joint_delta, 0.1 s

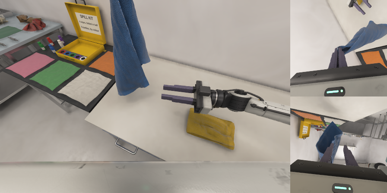R joints 52 71 -83 115 -1 30 -120, 415 -86 1002, 26 96 -12, -97 26 0, 40. L joints 124 39 -72 93 105 -77 -77, 495 56 1378, 55 -55 -63, -34 54 -77, 3. Torso joints 392. Base. Head 0 54. Camera 143 0 1351, 58 0 -81, 0 -100 0

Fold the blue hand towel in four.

R485507507502509510484500 L474505520478529502422497 B500500500 E501500
